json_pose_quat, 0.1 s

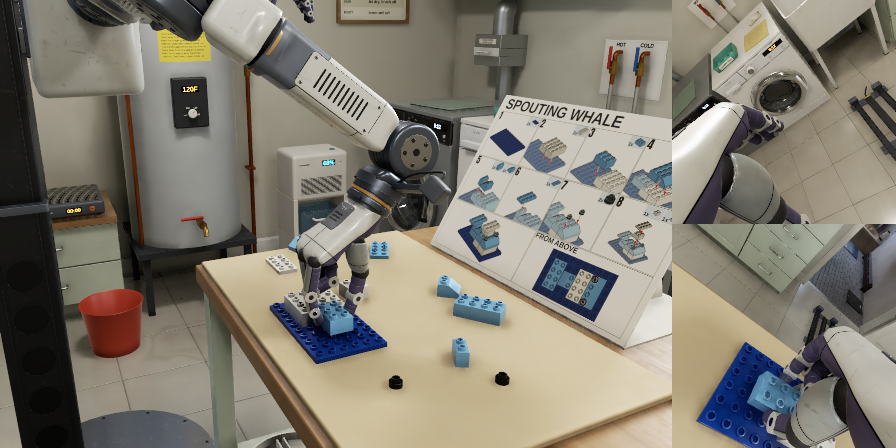R 236 -635 44, 0 0 -100, -100 2 0, 15, tips 15 26 124, 15 66 126, 7 45 62, -10 43 56, -22 41 51. L 560 255 400, 0 0 -100, -100 0 0, 96, tips 15 12 123, 21 -106 124, 4 -106 125, -13 -107 122, -28 -104 102. Base. Camera -79 -1262 390, 43 85 -31, 89 -45 0
{"right": {"position": [0.236, -0.635, 0.044], "rotation": [0.002, -0.701, 0.713, 0.001], "gripper": 0.015, "thumb": [0.015, 0.026, 0.124], "index": [0.015, 0.066, 0.126], "middle": [0.007, 0.045, 0.062], "ring": [-0.010, 0.043, 0.056], "little": [-0.022, 0.041, 0.051]}, "left": {"position": [0.560, 0.255, 0.400], "rotation": [0.000, 0.708, -0.707, 0.000], "gripper": 0.096, "thumb": [0.015, 0.012, 0.123], "index": [0.021, -0.106, 0.124], "middle": [0.004, -0.106, 0.125], "ring": [-0.013, -0.107, 0.122], "little": [-0.028, -0.104, 0.102]}, "base": [0.000, 0.000, 0.000]}

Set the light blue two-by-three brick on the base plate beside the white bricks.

{"right": {"position": [0.236, -0.634, 0.043], "rotation": [0.002, -0.700, 0.715, 0.001], "gripper": 0.000, "thumb": [0.016, 0.046, 0.119], "index": [0.018, 0.046, 0.120], "little": [-0.021, 0.041, 0.051]}}
